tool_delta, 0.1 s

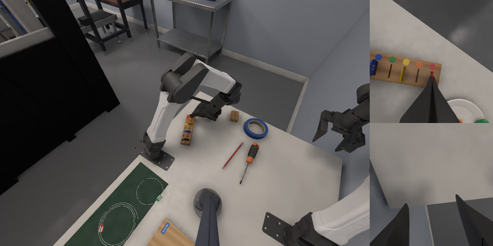R 541 508 255, 0 100 2, -85 -1 52, 75. L 40 587 464, -45 89 8, 19 1 98, 0. Camera 635, 0 82 57, 100 0 0

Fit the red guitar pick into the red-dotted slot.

R500500500 L498500504500500500499
